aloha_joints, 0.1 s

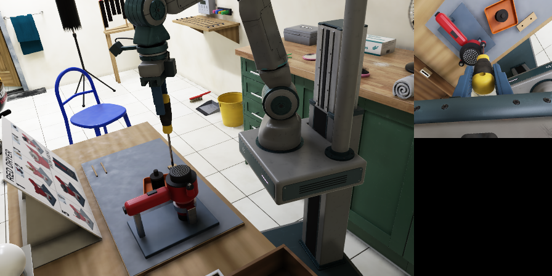R joints 21 11 54 93 -10 81 -125, 456 182 333, 0 -1 -100, -36 -93 1, 31. Torso joints 480. Base. Camera 514 949 647, -18 -86 -48, -96 25 -9
[0.373, 0.197, 0.943, 1.626, -0.168, 1.405, -2.186, 0.28, 0.480, 0.000, 0.000, 0.000]

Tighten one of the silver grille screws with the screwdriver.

[0.384, 0.200, 0.952, 1.649, -0.172, 1.382, -2.279, 0.20, 0.480, 0.000, 0.000, 0.000]
